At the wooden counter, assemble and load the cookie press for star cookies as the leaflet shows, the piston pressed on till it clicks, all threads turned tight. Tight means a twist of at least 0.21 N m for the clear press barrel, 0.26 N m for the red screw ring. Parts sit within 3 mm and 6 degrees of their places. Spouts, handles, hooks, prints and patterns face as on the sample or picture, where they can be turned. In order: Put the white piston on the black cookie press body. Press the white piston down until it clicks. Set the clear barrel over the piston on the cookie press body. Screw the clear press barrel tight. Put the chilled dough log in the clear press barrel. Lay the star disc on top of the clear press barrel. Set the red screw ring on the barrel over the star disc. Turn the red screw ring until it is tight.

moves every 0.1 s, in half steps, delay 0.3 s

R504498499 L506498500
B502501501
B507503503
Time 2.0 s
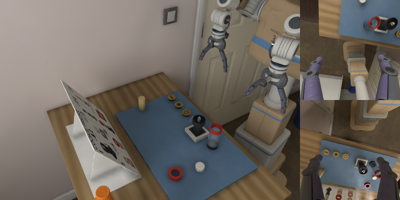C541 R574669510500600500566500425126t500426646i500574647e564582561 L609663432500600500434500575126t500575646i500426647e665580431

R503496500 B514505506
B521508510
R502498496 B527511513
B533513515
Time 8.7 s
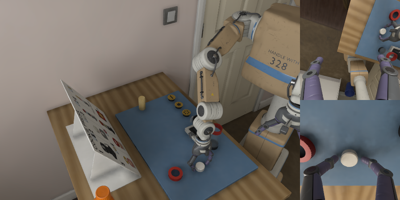C541 R550737409504600491590500544054t500464646i500535646e554634461 L602663379500600500424500565126t500575646i500426647e658580387

Rt500505500i500495500
Rt500505500i500495500
Rt500505500i500495500
Rt500505500i500495500
Rt500501500i500499500
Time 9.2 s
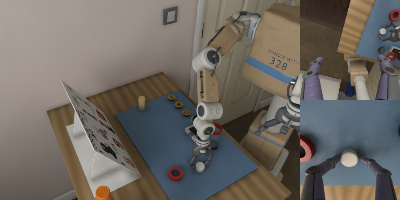C541 R550737409504600491590500544044t500469646i500530647e553634461 L602663379500600500424500565126t500575646i500426647e658580387

Rt500513496i500480494
Rt500526490i500462483
Rt500534483i500452472
R503490503t500531485i500456476
R503480503t500527490i500463483
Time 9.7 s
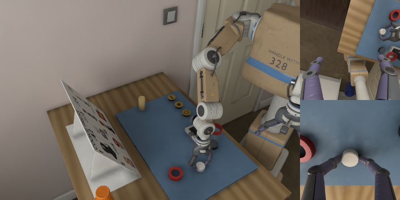C541 R550737409504600491590500544036t500473646i500526646e553634461 L602663379500600500424500565126t500575646i500426647e658580387

R501466504500496500500t500520494i500470489e493486504
R503452509500486500500t500515496i500476492
R505434517500476500500t500516495
R506420530500470500500
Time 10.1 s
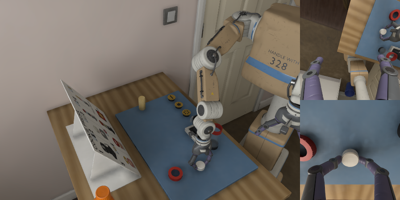C541 R550735409504600491590500544034t500475645i500526646e552632461 L602663379500600500424500565126t500575646i500426647e658580387

R506414547500464500500t500519494i500473490
R508416561501462499500t500522492i500469487
R509424574501462499500t500526490i500464484
R509432582501460499500t500529488i500460480
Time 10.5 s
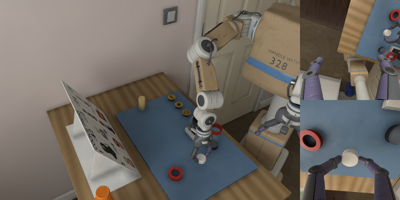C541 R550721413505599491581501559035t500474646i500526646e545619468 L602663379500600500424500565126t500575646i500426647e658580387

R510444587501462499500t500532485i500456476
R512452591503462500500t500534483i500452472
R511460597503462500500
R511468599503460500500e481470570
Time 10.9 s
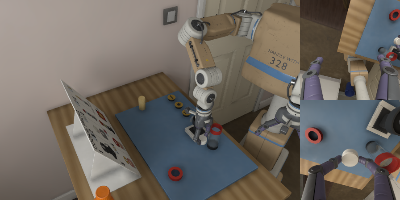C541 R551706428507599493561501579034t500475646i500525646e537607482 L602663380500600500424500565126t500575646i500426647e658580387

R511482597503462497500t500533484e481488570
R512498588503466497500e481512565
R511512567501474499500
R507518537503482500500t500531486i500454475
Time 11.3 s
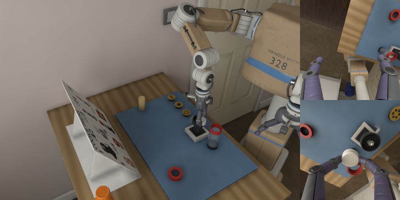C541 R553699448508600495537501593034t500476645i500526646e532601498 L602663380500600500424500565126t500575646i500426647e658580387

R504516516503490500500t500525490i500462482
R504506504t500519493i500470488
Rt500515495i500475491
hold
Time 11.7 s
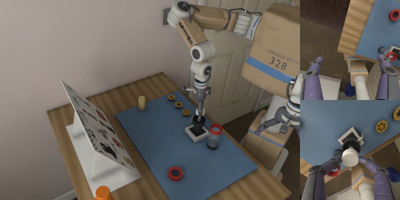C541 R554702460510599498520500598034t500475645i500526646e530604504 L602663380500600500424500565126t500575646i500426647e658580387

hold
R503508500 L504498502
R503518500
R504524499
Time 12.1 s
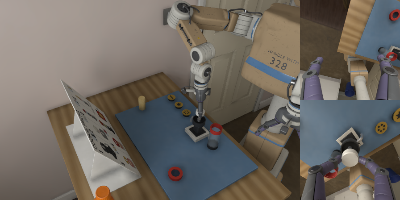C541 R554703460510599498520500598035t500474645i500526646e530605504 L602663379500600500424500565126t500575646i500426647e658580387

R504524499
R504522502e497528494
R503518500e496530498
R504516502500500500500
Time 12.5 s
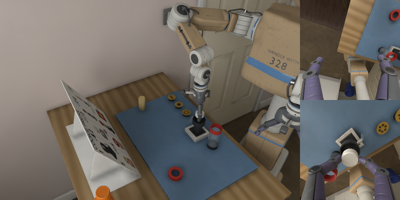C541 R554707460510599498520500598035t500474645i500526646e529608502 L602664379500600500424500565126t500575646i500426647e658580387

R503516500
R503518500t500518494i500473490
R501518501t500522492i500469487
Rt500525490i500465484
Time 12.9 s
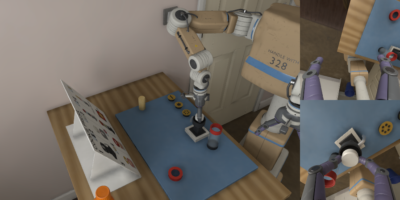C541 R555711460510599498520500598035t500474645i500525646e529612502 L602663380500600500424500565126t500575646i500426647e658580387

R500510503t500528489i500460481
Rt500530486i500456477
R500508503t500533484i500453473
hold
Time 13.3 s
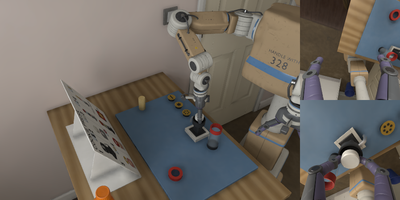C541 R555713460510599498520500598033t500476645i500525645e529613502 L602664379500600500424500565126t500575646i500426647e658580387

hold
R500502503t500532485
R500496503
R500490503
R500486503
Rt500530486i500455476
Rt500525491i500463483
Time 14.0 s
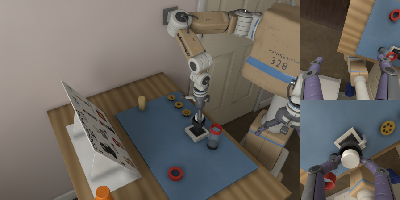C541 R555712460510599499520499598033t500476644i500525645e529613502 L602664379500600500424500565126t500575646i500426647e658580387

Rt500519494i500471489
Rt500515496i500476492
hold
hold
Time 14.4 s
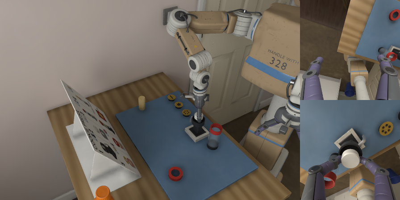C541 R554711460510599498520499598033t500475645i500525646e529612503 L602663380500600500424500565126t500575646i500426647e658580387

R503496500
hold
hold
R504502499
R503506500
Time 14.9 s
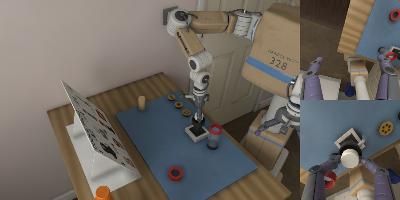C541 R554711460510599498520499598034t500474646i500525646e529612503 L602663379500600500424500565126t500575646i500426647e658580387

hold
R504500502
Rt500519494i500474491
Rt500518494i500476492
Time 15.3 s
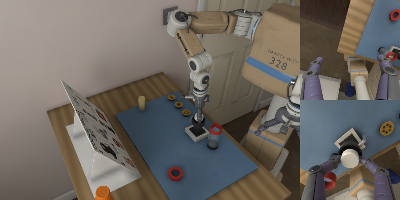C541 R554712460510599498520499598034t500474646i500525646e529613502 L602663379500600500424500565126t500575646i500426647e658580387

Rt500514496i500480494
Rt500505499i500493499
R503498500500498500500t500499500i500501500
Rt500497500i500503500
Rt500495500i500504500
R501490501501500504500
